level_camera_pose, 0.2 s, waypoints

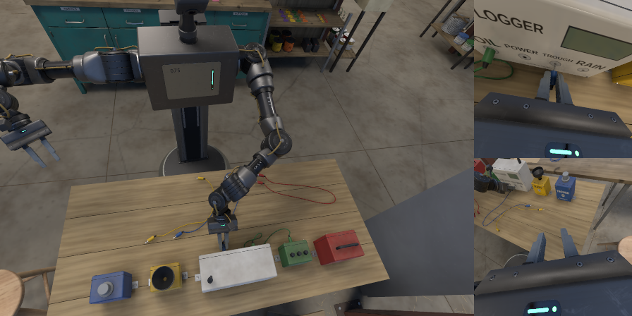R -523 712 387, 54 64 -55, -72 1 -70, 30. L 63 967 189, 12 73 -68, -98 0 -18, 12. Camera 1020, 10 85 52, 99 -12 0
R369678347554564445428501430030 L516742297512573432402500482012

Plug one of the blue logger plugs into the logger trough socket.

L516742296512573432402500482001
